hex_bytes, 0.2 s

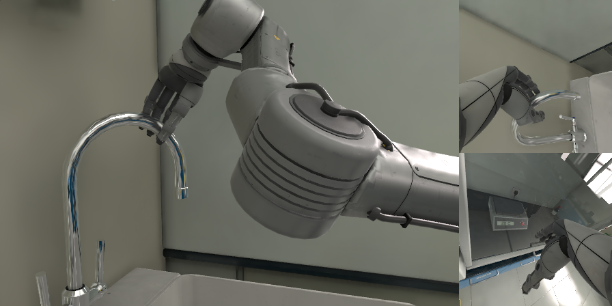R 659 4 1095, 0 100 0, -45 0 89, 104, tips 9 -10 133, 25 112 135, 7 113 135, -11 113 131. L -117 86 779, -46 88 -8, 32 8 -94, 40, tips 14 -23 134, 25 -79 135, 6 -79 135, -11 -80 131. Camera 1267, 0 15 99, 100 0 0

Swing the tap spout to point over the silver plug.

80080080080080080000080080080080080080080080080080080080081A85A7EE8178068339EC800800800800800800800800800800800800
